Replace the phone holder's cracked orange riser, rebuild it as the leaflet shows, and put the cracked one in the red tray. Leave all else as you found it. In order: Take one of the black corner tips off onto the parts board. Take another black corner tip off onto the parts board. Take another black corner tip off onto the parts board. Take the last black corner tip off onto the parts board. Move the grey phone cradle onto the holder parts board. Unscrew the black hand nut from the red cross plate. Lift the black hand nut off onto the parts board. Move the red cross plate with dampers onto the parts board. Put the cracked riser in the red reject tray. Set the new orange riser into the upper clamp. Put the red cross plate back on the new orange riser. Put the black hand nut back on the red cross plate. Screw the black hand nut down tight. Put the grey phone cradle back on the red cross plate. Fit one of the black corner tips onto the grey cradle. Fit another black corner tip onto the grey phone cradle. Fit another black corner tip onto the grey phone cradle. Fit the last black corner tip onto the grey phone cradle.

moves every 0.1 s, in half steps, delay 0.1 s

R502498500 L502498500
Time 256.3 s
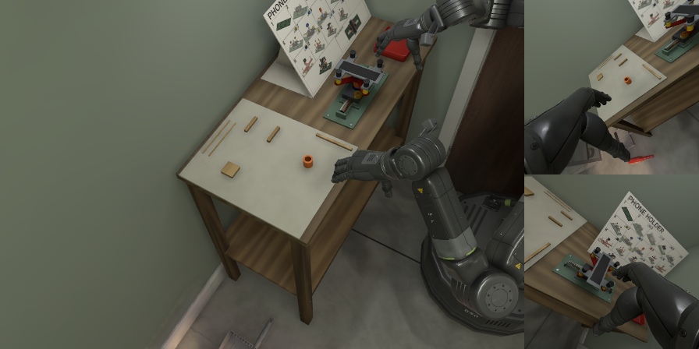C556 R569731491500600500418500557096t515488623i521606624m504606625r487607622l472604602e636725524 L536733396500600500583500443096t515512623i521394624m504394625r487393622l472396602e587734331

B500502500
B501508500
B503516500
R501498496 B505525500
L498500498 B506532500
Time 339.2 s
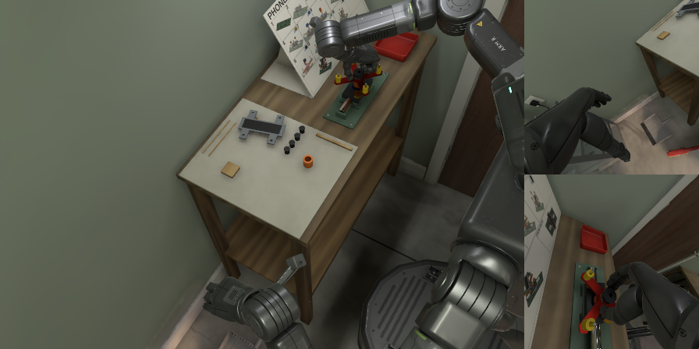C556 R544749499504600502591496542039t515519624i524574625m506573625r490540566l479539560e596685481 L466733325500600500583500444096t515512623i521394624m504394625r487393622l472396602e518735261

R504498501500506500500
hold
hold
Rt500503500i500497500m500497500
R502500500500496500500t500509500i500492500m500491500
R504500501500478500500t500511500i500489500m500488500
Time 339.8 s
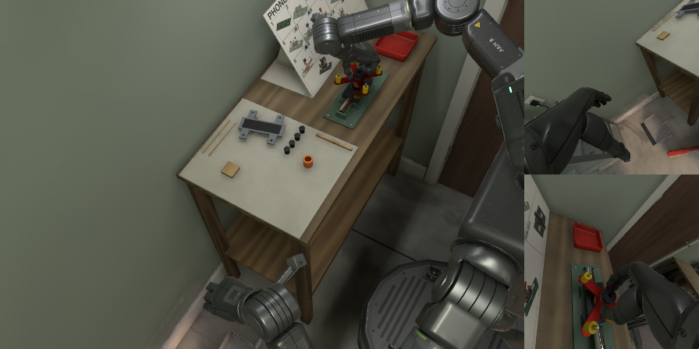C556 R544749499504600502593496537035t515521624i524572625m506571625r490540566l479539560e594684479 L466733325500600500583500444096t515512623i521394624m504394625r487393622l472396602e518735261

R504498501500456500500t500505500i500496500m500499500
R504498501500420502500t500504499m500500499r500500499l500500499e549470514
R502498500500392502500t500511497i499497499m500497498r500500497l500500497
R504498501500374500500t500513496i499495498m500494497l501500497
R504498501500368500500t499513496i499495498m500493497r500500497e607486530
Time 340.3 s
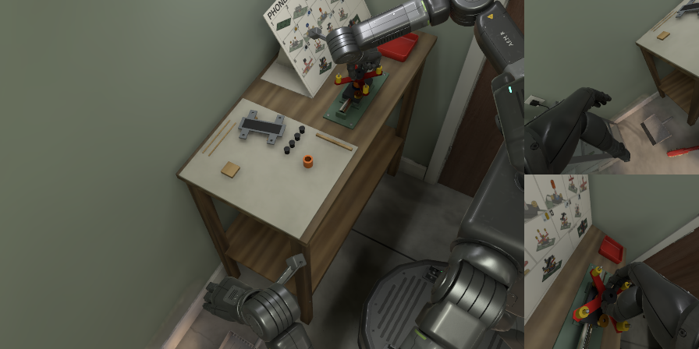C556 R544749499502600503557496582024t517527624i524565625m506567625r490540564l479539558e602680482 L466733325500600500583500444096t515512623i521394624m504394625r487393622l472396602e518734261

R504498501500368500500t499513496r500500497l501501497e621514534
R506498501500370500500t498513496
R506498501500372500500r500500497l500500498
R506496501500374500500r500501497l500500498
R504496502500388502500l500500498e600532503
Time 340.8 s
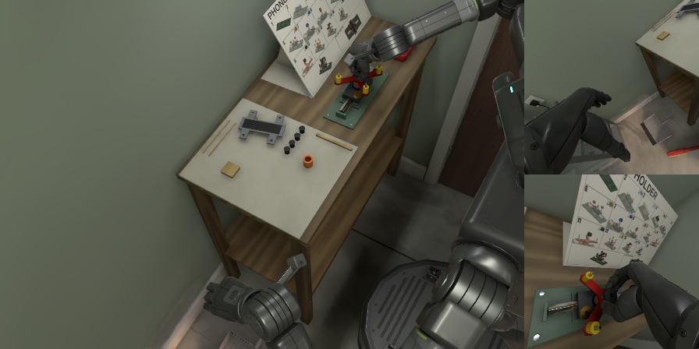C556 R544749499499600503453497588022t517528624i523565624m506566624r490540560l479539554e630683489 L467733325500600500583500444096t515512623i521394624m504394625r487393622l472396602e518734261

R503496504500404502500
R503498504500414502500t497512497r500501498l500501498
R503498504500418502500
R501496504500420502500
R501496504500422502500t497513496i499494499m500491498r499501499l500501499e505530505
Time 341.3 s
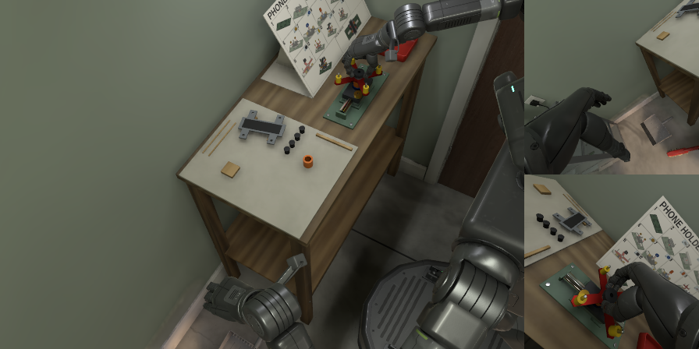C556 R545749498497600502404497529022t517528624i524565624m506567624r490541557l478541551e646690489 L467733325500600500583500444096t515512623i521394624m504394625r487393622l472396602e518734261

R501498504498422502500e491546507 Le498502502
R501498504498418502500e472558511
R501498504498412500500e456556511
R499498504498416502500e444550509
R500498502498428502500
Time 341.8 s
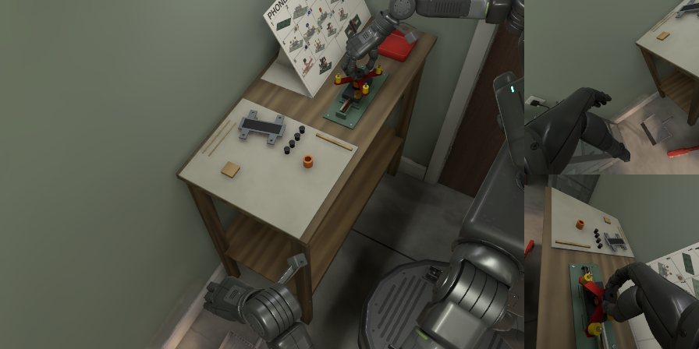C556 R545749499497600499407497462022t516528624i523565625m506566625r490542556l478542551e643700491 L467733325500600500583500444096t515512623i521394624m504394625r487393622l472396602e518735261

R500498502498450500500
R500498502498474500500
Rt497515496r500501500
hold
R502498500
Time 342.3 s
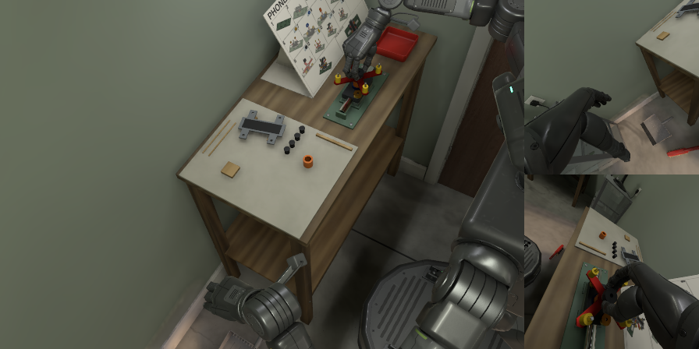C556 R545749499496600497422496437022t516528624i523564625m506566625r490542556l478542551e635704492 L467733325500600500582500443096t515512623i521394624m504394625r487393622l472396602e518735261

Rt497511497i500496499m500494498
Rt499504499i500499500m500498499
R500500500500502500500t500499500i500501500m500501500
R500498500500520500500t500499500i500501500m500501500
R500498500500542500500t500498500i500502500m500502500
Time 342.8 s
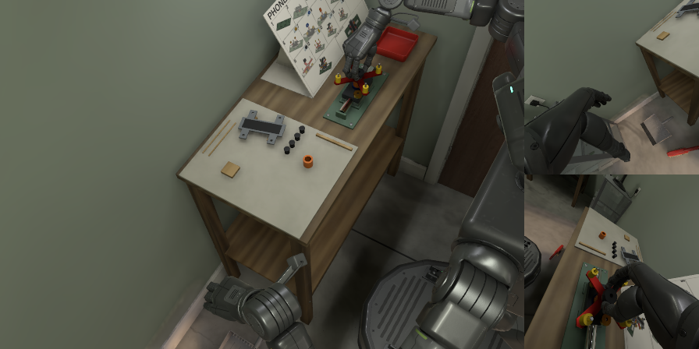C556 R545749499497600497422496438025t516526624i524565625m506567625r490543556l478542551e635704492 L467733325500600500583500444096t515512623i521394624m504394625r487393622l472396602e518735261

R502498500500566500500t500498500i500503500m500502500
R502498500500580500500t500495500i499506500m500506500r500499501l500499501
R502498500500588500500t499495500i499507500r500500503
R500496498500588500500t499497500i500505500r500499504l500499504
R500496498500588502500i501502500r500498507l501499503
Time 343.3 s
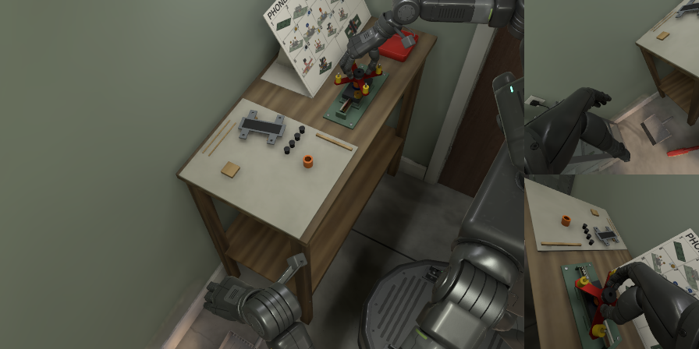C556 R545749499497600500400497493038t516521624i523573625m506573625r490542558l478541552e646703490 L467733325500600500583500444096t515512623i521394624m504394625r487393622l472396602e518735261

R500498498500590502500l501499506
R500500498500594500500r500499505l501499504
R498498500500598500500r500500502l501500504
R498496502500608500500r500500501l500500502
R498498502500618500500l500500501e406484506
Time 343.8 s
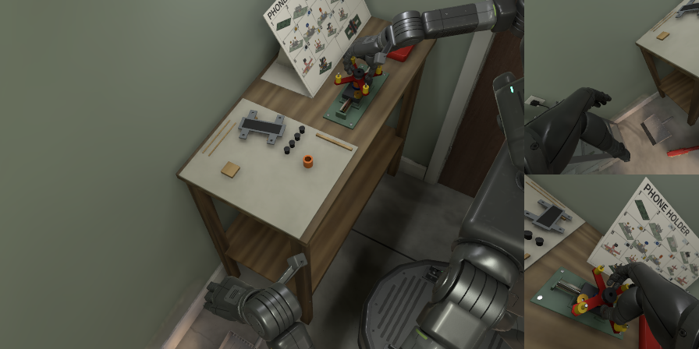C556 R545749499497600502424497565039t515520624i524574625m506574625r490540565l479539559e645701490 L467733325500600500583500444096t515512623i521394624m504394625r487393622l472396602e518735261

R498498502502628500500
R500498502502632498500
R502502500500632498500e365488485
R500502498499632496500e370460473
R502498500499634496500e378436462
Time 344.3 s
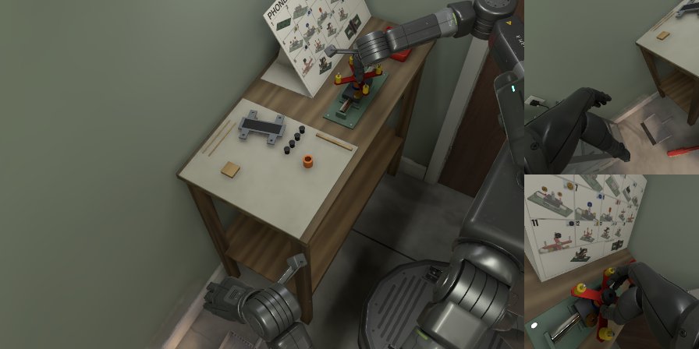C556 R544749499499600504519497598039t515520624i524574625m506574625r490540566l479539559e620699490 L467733325500600500583500443096t515512623i521394624m504394625r487393622l472396602e518735261

R502496500501634496500e384424449
R504494501500618498500e406436450
R502492500500590500500e435456459
R504496501500556500500
hold
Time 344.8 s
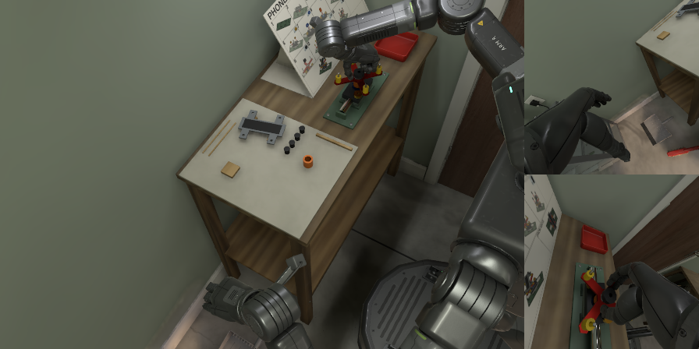C556 R544749499503600502590496543039t515520624i524574625m506574625r490540566l479539559e596685480 L466733325500600500583500444096t515512623i521394624m504394625r487393622l472396602e518735261

hold
hold
hold
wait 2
Rt500505500i500495500m500494500
R502498500500496500500t500510500i500489500m500489500
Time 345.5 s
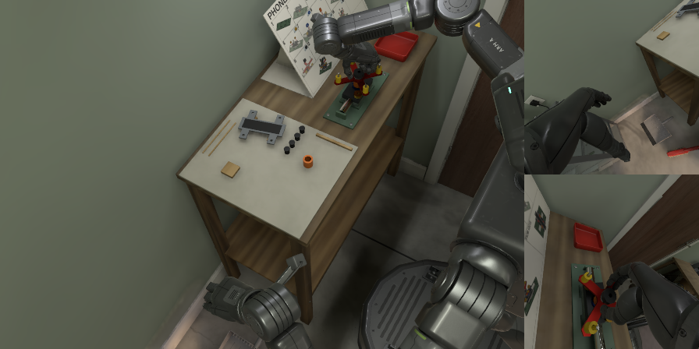C556 R544749499504600502593496537038t515520624i524574625m506574625r490540566l479539559e594685479 L467733325500600500583500444096t515512623i521394624m504394625r487393622l472396602e518735261

R502498500500480500500t500511500i500489500m500488500
R504498501500458500500t500501500i499500500m500499499
R504500501500422502500t500507498i499499499m500498498r500500499l500500499
R504500501500392502500t501514496i499496498m500495497r500500497l501500497e572472523
R504498501500372500500t500515495i499494498m500494497
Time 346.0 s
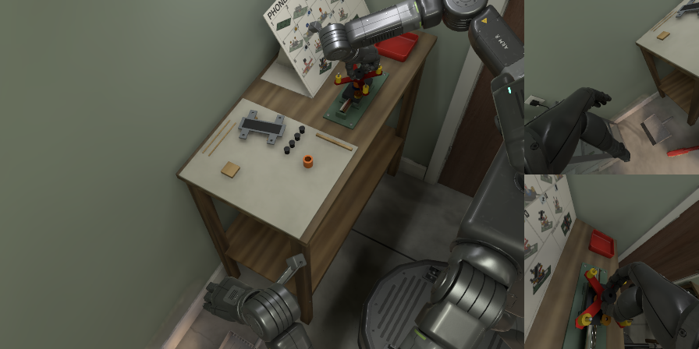C556 R544749499503600503573496568025t516527624i524567625m506567625r490540565l478539559e598683481 L466733325500600500583500444096t515512623i521394624m504394625r487393622l472396602e518735261

R504496501500368500500t499516495i499493498m500491497r500500497l501501497e605482528
R504498501500370500500i499494499r500500497
R504498501500370500500t498515496l500500498e631526529
R504498501500372500500r500500497l500500498
R506498503500374500500l500500498
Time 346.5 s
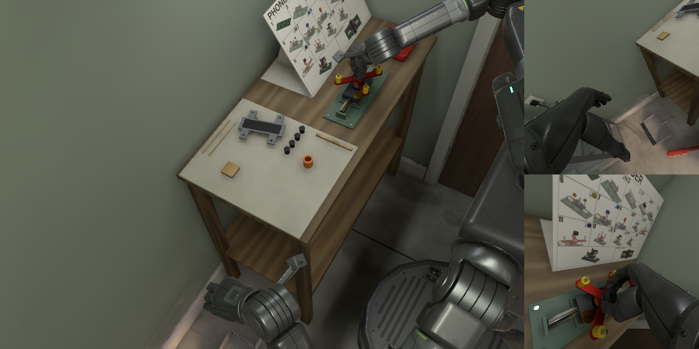C556 R544749499500600503473497596022t517528624i523565625m506566625r490540560l479540555e624681488 L467733325500600500582500443096t515512623i521394624m504394625r487393622l472396602e518735261

R506498503500388502500
R504498502500402502500r500501498l500501498
R504498502500412502500e549518496
R504498502500418502500
R501498504498422502500t497515496r500501499l500501499
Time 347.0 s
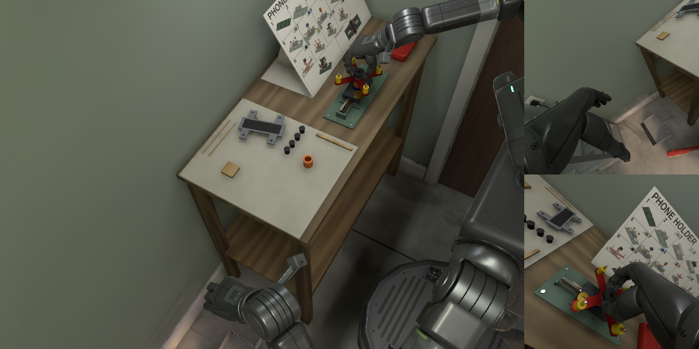C556 R545749499497600502409497542022t517528624i523565625m506566625r490541557l478541552e645689489 L467733325500600500583500444096t515512623i521394624m504394625r487393622l472396602e518735261

R501498504498422502500e503528504
R501498504500420502500e489542507 Le500502500
R501498504500416500500r499502499e477554509
R499498504498412500500e456558511
R500498502498416500500
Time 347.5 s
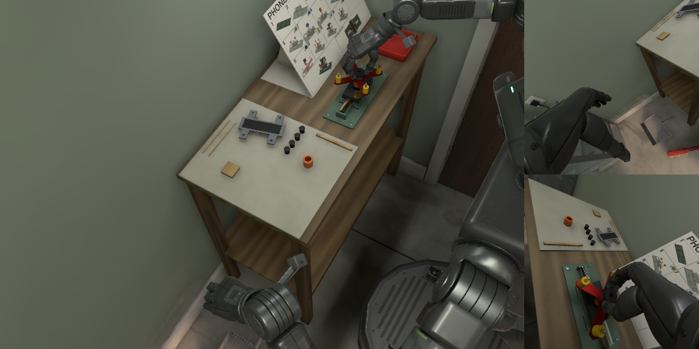C556 R545749499497600500403497476023t516528624i523565625m506566625r490542556l478542551e645697490 L467733325500600500583500444096t515512623i521394624m504394625r487393622l472396602e518735261

R500498502498428502500
R500498500498450502500
R500498500498474500500
hold
hold
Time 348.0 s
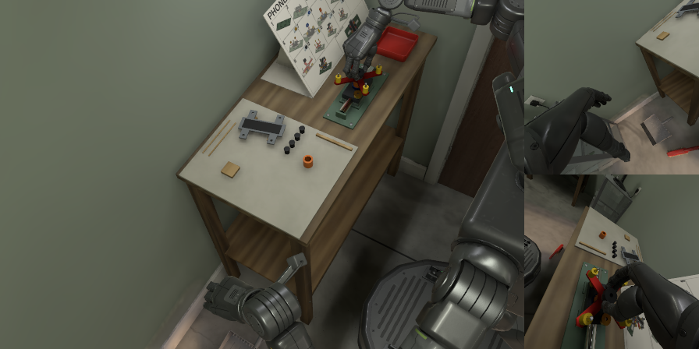C556 R545749499497600498423496437023t516528624i523565625m506566625r490543556l478542551e635703492 L467733325500600500582500443096t515512623i521394624m504394625r487393622l472396602e518735261

Rt496510497i500497499m500494498
Rt497507498i500498499m500496498
Rt499503500i500499500m500498500
R500498500500502500500t501500500i500501500m500501500
R500498500500520500500t501499500i500501500m500501500
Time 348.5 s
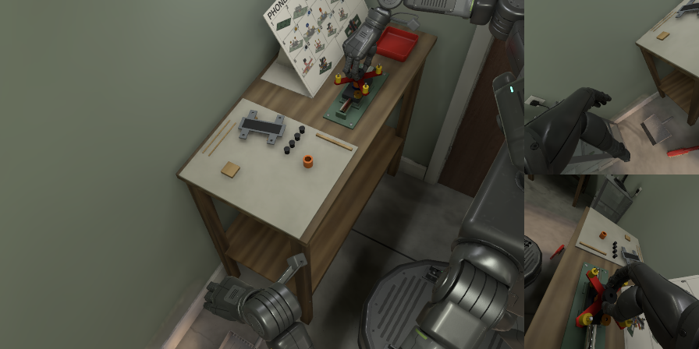C556 R545749499497600498422496437025t515527624i524565625m506567625r490543556l478542551e635703492 L467733325500600500583500444096t515512623i521394624m504394625r487393622l472396602e518735261

R500498500500542500500t500499500i500502500m500502500
R502498500500566500500t500499500i500503500m500503500
R502498500500582500500t500495500i499506500m500505500r500499501l500499501e557486493
R502498498500588502500t500494500i500506501m500505500r500499502
R502496498500588502500t499496500r500498506l501498505
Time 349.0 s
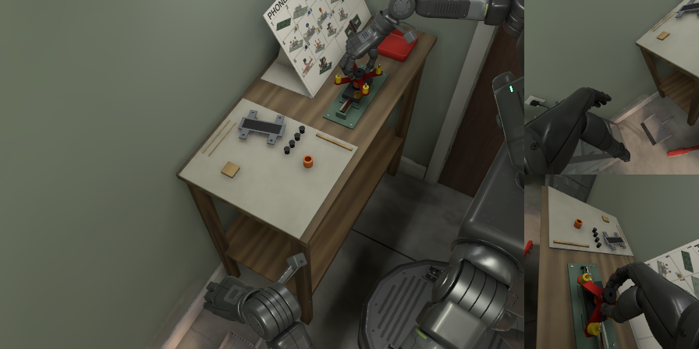C556 R545749499497600499402497478034t516522625i523571625m506572625r490542556l478541551e643701491 L467733325500600500583500444096t515512623i521394624m504394625r487393622l472396602e518735261

R502498498500586502500i500501500r500499504l501499503
R500498500500586502500l501499505e502484498
R498498500500588500500r500500502l500499504
R498498500500590500500l500499504e469476504
R500500500500594500500r500500502
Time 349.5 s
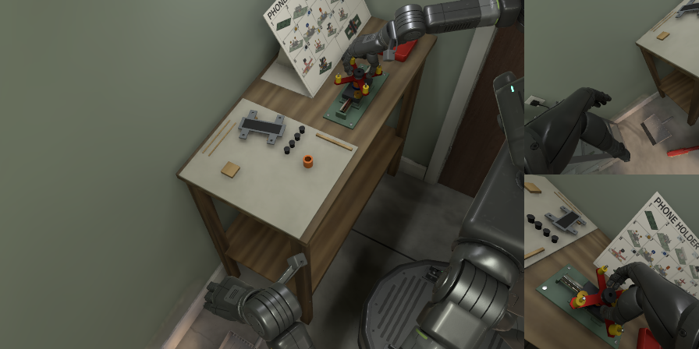C556 R545749499497600502412496548039t515519625i523573625m506574625r490541562l478539558e647698490 L467733325500600500583500444096t515512623i521394624m504394625r487393622l472396602e518735261

R500498500500608500500r500500502
R500498502500622500500r500500502
R498498502500630498500r500500502e370478495
R498500502500634498500
R500498500500632498500e368482477
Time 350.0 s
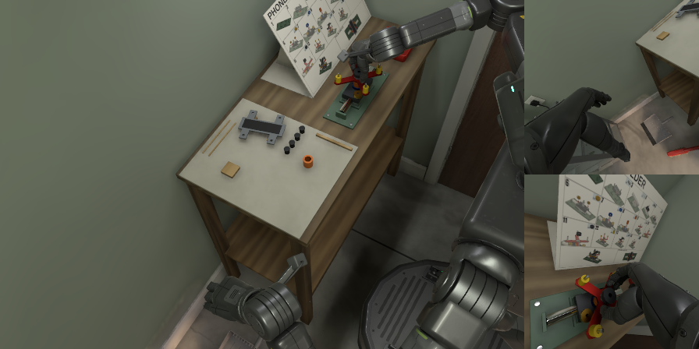C556 R544749499499600503489497599039t515519625i523573625m506574625r490541565l478539560e628694491 L467733325500600500583500444096t515512623i521394624m504394625r487393622l472396602e518735261

R502502498501634496500e374462464
R504500499499634496500e379438450 Le503494494
R502494500500626498500e394448448
R502492498500602500500
R502496498500570500500e453496476
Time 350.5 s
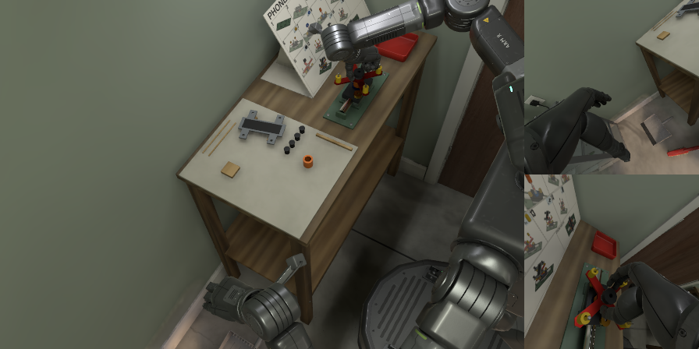C556 R544749499503600503582496557039t515519625i523573625m506574625r490541566l478539560e600684482 L466733325500600500583500444096t515512623i521394624m504394625r487393622l472396602e518734261

R504500501498536500500
hold
hold
R502498498500500500500
hold
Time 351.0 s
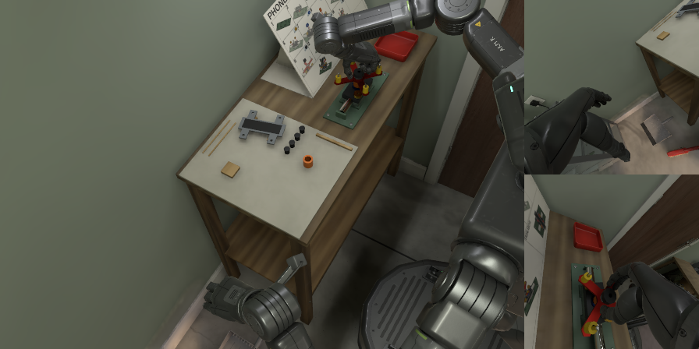C556 R545749499503600501593496537039t515519625i523573625m506574625r490541566l478539560e594684479 L467733325500600500583500443096t515512623i521394624m504394625r487393622l472396602e518734261

Rt500501500m500499500
Rt500507500i500494500m500494500
R504498502500498500500t500512500i500489500m500488500
R504498502500486500500t500509500i500492500m500491500
R502498500500468500500t500505499i500499500m500499499
R502500500500436500500t501511496i500497498m500498497r500500498l501501498
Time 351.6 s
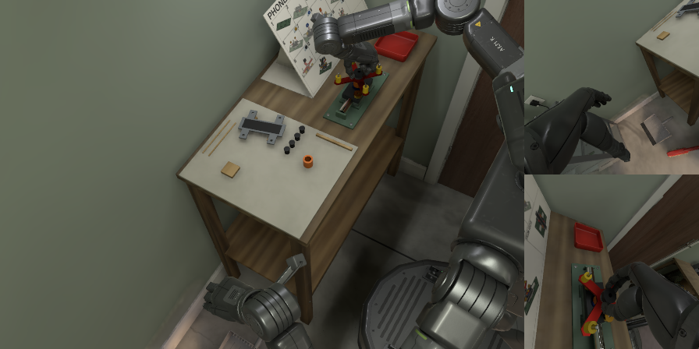C556 R545749499504600502592496539025t515526625i524566626m506566626r490541566l478539560e594684479 L466733325500600500583500444096t515512623i521394624m504394625r487393622l472396602e518734261

R502500502500402500500t501517494i499493497m500495496r500500497l501501497e558470518
R504498502500378500500m500494498r500500497
R504496501500370500500i499492498m500493498r500500497l501501497e601474527
R504498501500370500500t502516496r500500497e620506536
R504498501500368502500m500494498l500500498
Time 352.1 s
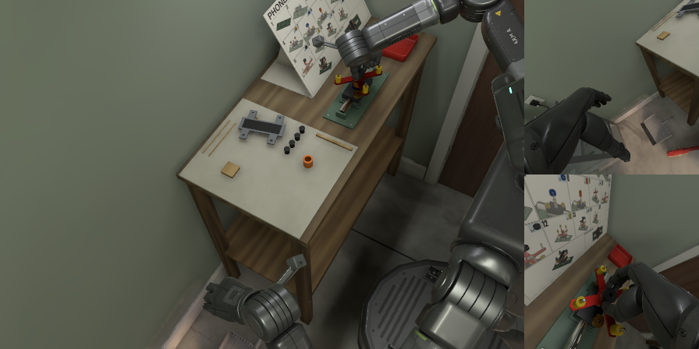C556 R544749499502600503536496593024t515528624i523566625m506566624r490541562l479540556e609678484 L467733325500600500583500444096t515512623i521394624m504394625r487393622l472396602e518734261

R504498501500370502500r500501497l500500498
R502498500500372502500
R502498500500382500500r500501497l500501498e606534505
R502498500500396502500
R502498500500410502500
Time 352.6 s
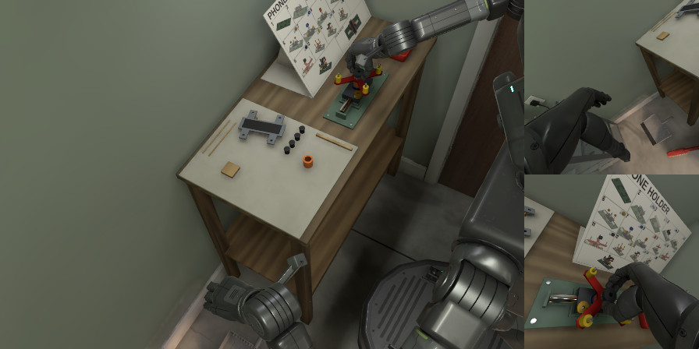C556 R545749499499600503436497576023t516528624i524567625m506566624r490542558l478541553e639686489 L467733325500600500583500443096t515512623i521394624m504394625r487393622l472396602e518734261

R502498502498416502500t500515496r500501499l500501499
R500498502498420500500
R500498502500422502500
R500498502500422502500e497538506 Le500500498
R502498502500418502500e481556510
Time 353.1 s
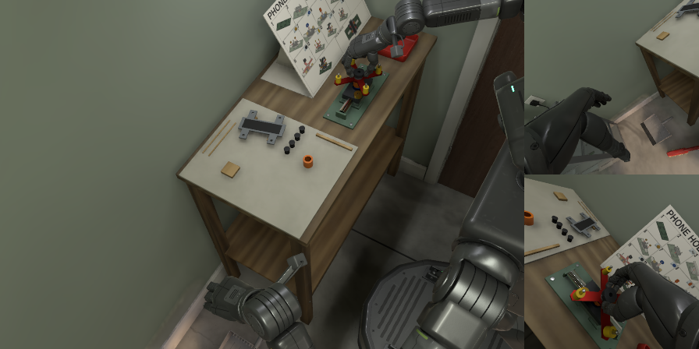C556 R545749499497600500401497516023t515528624i524567625m506566625r490543556l478542551e647691489 L467733325500600500583500444096t515512623i521394624m504394625r487393622l472396602e518734261

R502498500500412500500e462558511
R500498500500412500500e448554510
R500498500500422502500
R502502498500440502500
R502498498500466500500
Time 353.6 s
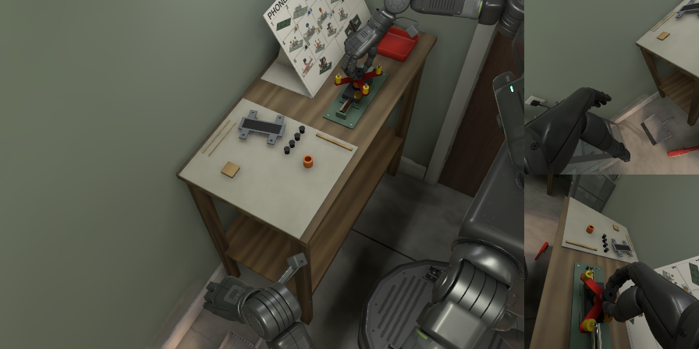C556 R545749499497600498414496450023t515528624i524567625m506566625r490543556l478542551e638703491 L467733325500600500583500444096t515512623i521394624m504394625r487393622l472396602e518734261

hold
R500498500500498500500
hold
hold
Rt503516496
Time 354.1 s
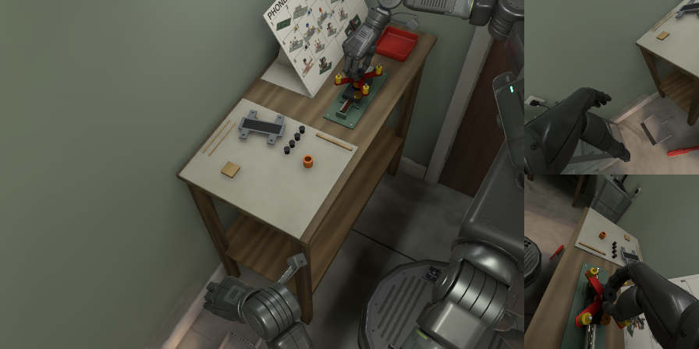C556 R545749499497600497422496437023t514528624i524567625m506566625r490543556l478542551e634704492 L467733325500600500583500444096t515512623i521394624m504394625r487393622l472396602e518734261

hold
R502498498
hold
hold
R500498498
R500494498
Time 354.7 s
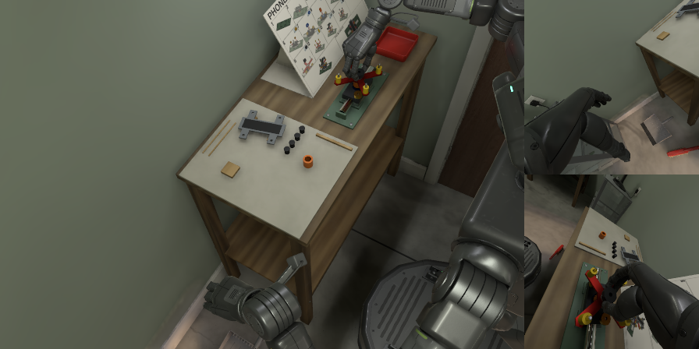C556 R545749499497600497422496437023t515528624i524567625m506566625r490543556l478542551e635704492 L467733325500600500583500444096t515512623i521394624m504394625r487393622l472396602e518734261

R500490498
hold
hold
hold
hold
hold
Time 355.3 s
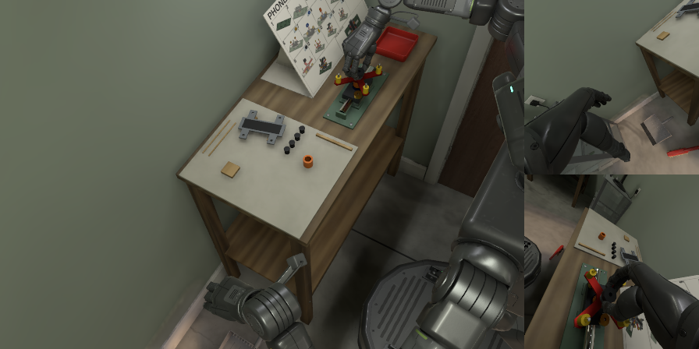C556 R544748499497600497422496437023t515528624i524567625m506566625r490543556l478542551e634703492 L467733325500600500583500444096t515512623i521394624m504394625r487393622l472396602e518734261

R502472500
R500446498500502500500
R486430484500510500500
R470438466500520500500
R454458448500530500500
R443478438500538500500
